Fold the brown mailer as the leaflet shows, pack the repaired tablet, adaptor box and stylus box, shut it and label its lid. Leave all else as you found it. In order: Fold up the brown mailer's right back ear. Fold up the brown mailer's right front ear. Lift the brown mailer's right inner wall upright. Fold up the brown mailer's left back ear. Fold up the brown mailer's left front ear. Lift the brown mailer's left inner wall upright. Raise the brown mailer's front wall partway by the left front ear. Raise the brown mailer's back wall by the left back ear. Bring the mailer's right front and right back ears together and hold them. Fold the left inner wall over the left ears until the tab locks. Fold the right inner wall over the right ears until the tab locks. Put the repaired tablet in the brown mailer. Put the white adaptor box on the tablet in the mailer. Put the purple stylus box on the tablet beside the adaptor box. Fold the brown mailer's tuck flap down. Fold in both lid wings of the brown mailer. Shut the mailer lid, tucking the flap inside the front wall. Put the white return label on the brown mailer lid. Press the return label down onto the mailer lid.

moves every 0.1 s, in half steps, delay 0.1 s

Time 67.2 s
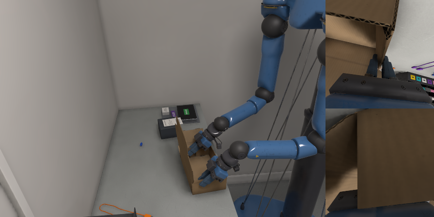C529 R516712509426566488515499401007e625657557 L525706451435576501508508401016e642657449

L508542497489492491492
L506540495485494492492
L505540493481498490493
L505536493487498491493
L504536496495496493493
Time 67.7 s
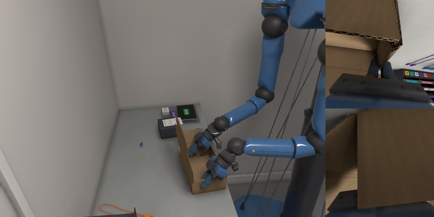C529 R516712509426566488515499401007e625657557 L526708450437577486514494401013e640657448

hold
hold
hold
hold
hold
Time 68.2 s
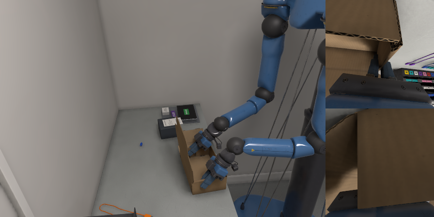C529 R516712509426566488515499401007e625657557 L526708450438577485515493401013e640657448

hold
hold
R496528504502500504508 L504546498497498494508
L504556498499500494500
L502554498500498496508
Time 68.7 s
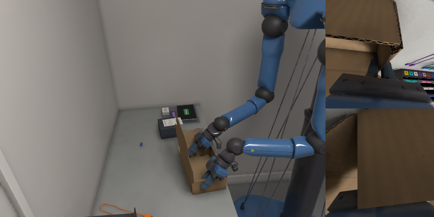C529 R516712509426566488515499401007e625657557 L526711450439578486515493401015e640657448

R496526504500500504508 L498540496498500498508
L496532496498500500508
L496532496
L496532496498500504508
L496534496
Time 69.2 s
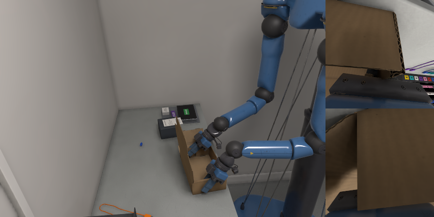C529 R516712508426566488516499401008e625657557 L527714450441580486515494401017e639657448

hold
L493534495
L493536495
hold
hold
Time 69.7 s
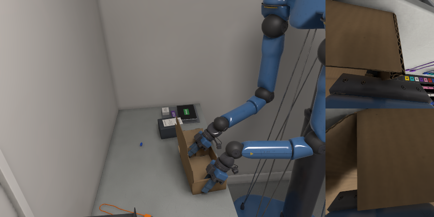C529 R516712508426566488516499401008e625657556 L527715450442580487514494401017e639657449

L493536495
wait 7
L493538495
hold
hold
L493538495495498507500
hold
hold
hold
hold
hold
hold
L493536493493498507510
L493536493491498507505
hold
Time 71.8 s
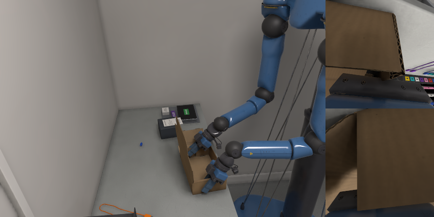C529 R516712508426566488516499401008e625657556 L527715450443581486514493401017e638657449

hold
hold
hold
L493526493
L493516495
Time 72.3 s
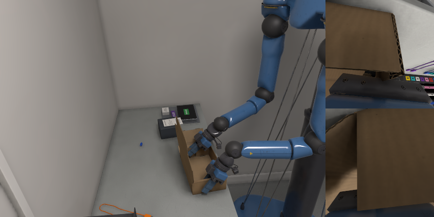C529 R516712508426566488516499401008e625657556 L527715450443581486513493401022e638657449

L493516495
L493516495
hold
hold
R499524506501500506490 L493506495496496504478
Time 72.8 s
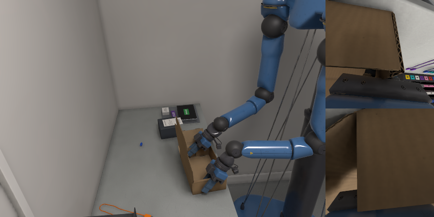C529 R516712509426566488516499401008e625657557 L527714450442580486513492401022e639657448

L495494494
L494492497
R503522506
hold
hold
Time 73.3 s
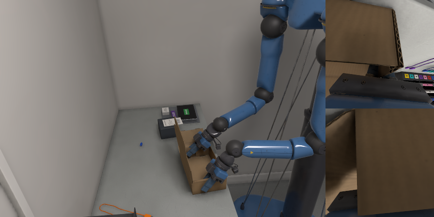C529 R515712509426566488516499401007e625657557 L527713450441579486514493401014e640657448

hold
hold
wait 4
R504522504502500504508 L496512496496498500508
L496522496
L498526496496498500500
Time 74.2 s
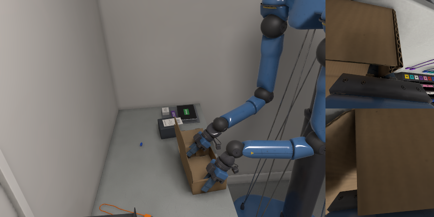C529 R515712509426566488515500401007e625657556 L527713450440579487514494401014e640657448

L497532494
L498530496496500500508
R503522506500500504500 L496530496
L496530496
R503522506500500504508 L495532494
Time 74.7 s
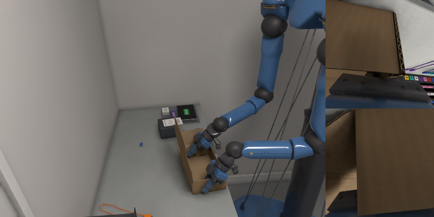C529 R515712508426566488516500401008e624657556 L527714450441580486515494401016e639657448

L495532494
L495532494
L495534494
hold
hold
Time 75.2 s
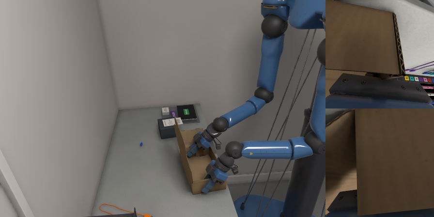C529 R515712508426566488516500401008e624657556 L527715450442580486515494401016e639657449

L495534494
hold
hold
L493534495
L493534495
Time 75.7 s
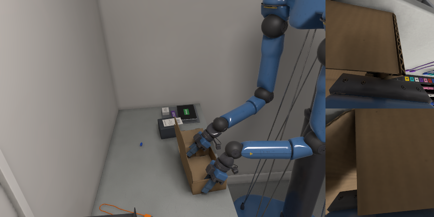C529 R515712508426566488516500401008e624657556 L527715450443581486515494401016e639657449

hold
hold
L493534495495500509510
L493534493493500507506
hold
hold
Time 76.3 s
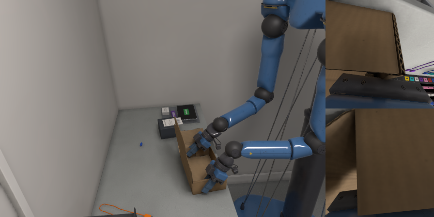C529 R515712508426566488516500401008e624657556 L527715450443581486514493401017e638657449

hold
L493532495495498509500
L493524495
L494516497
L494514497
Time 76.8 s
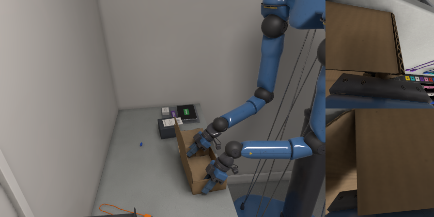C529 R515712508426566488516500401008e625657556 L527715450443581486513492401022e639657449

hold
hold
hold
R509508509500500504516
R515496510
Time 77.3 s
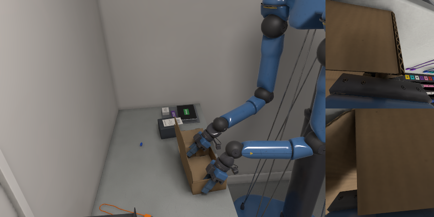C529 R515712509426566488516500401008e624657556 L527714450442580485513492401022e639657448

R513484507501500506500
R512472503
R523458503
R531444505
R537440506
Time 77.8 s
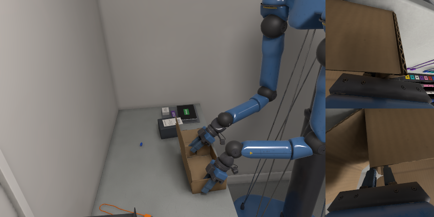C529 R522702511425565489515500401024e632657561 L527714450442580485514491401022e639657448

R533440510500500500497
R512436535496500498500
R485438562493500495496
R463460579495502491500
R448484587497502488500
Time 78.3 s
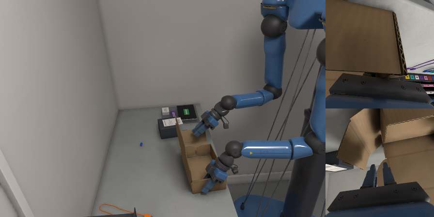C529 R525686521426566486515497401020e639656564 L527714450441580485514491401022e639657448

R440500589497500490500
R443512583497496488500
R462546555496488482500
R481572526494480479500
R491558509494484485500
